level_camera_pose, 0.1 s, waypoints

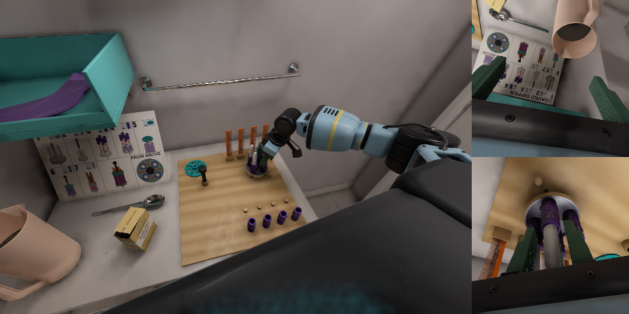R 119 534 515, -22 97 14, -53 0 -85, 37. L -449 211 107, -16 91 39, -93 0 -37, 110. Base. Camera 642, 0 71 70, 100 0 0
R530633379478597514447500415037 L388553277484591539407500463110 B500500500

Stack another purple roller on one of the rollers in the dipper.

R530622379478597514447501416037 L388553276484591539407500463110
